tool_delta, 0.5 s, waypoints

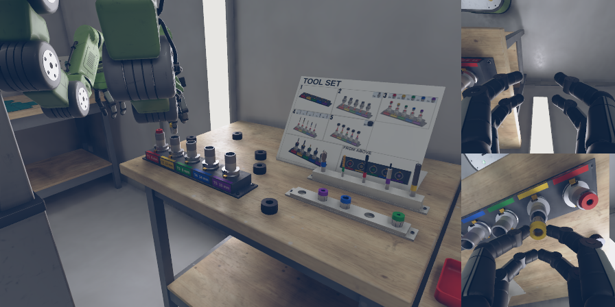R -181 272 956, 13 99 6, -47 1 88, 17, tips 19 -16 146, 18 17 146, -18 5 143, -18 -7 143. L -439 266 1090, 9 99 10, -75 0 67, 42, tips 18 29 146, 18 -29 146, -18 -29 147, -18 29 147. Base. Camera 425, -1 38 93, 100 4 0

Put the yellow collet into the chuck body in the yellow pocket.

R501501504499500500485t500514495i500480492m500492497r500508496 L500499499500500500501t500500500i500500500m500500500r500500500 B500500500
